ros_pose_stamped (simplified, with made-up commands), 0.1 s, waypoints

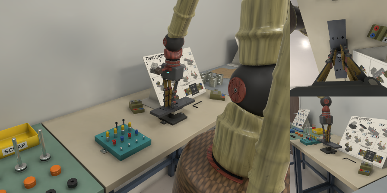R 427 -308 93, 0 -1 -100, 98 -22 1, 15. Camera -35 507 504, 55 -74 -38, -80 -60 1
pose: {position: {x: 0.4267, y: -0.3075, z: 0.0930}, orientation: {x: 0.780, y: 0.626, z: -0.001, w: 0.004}}
gripper: {position: 0.0154}

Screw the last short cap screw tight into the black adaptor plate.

pose: {position: {x: 0.4235, y: -0.3079, z: 0.0933}, orientation: {x: 0.591, y: 0.806, z: 0.000, w: 0.004}}
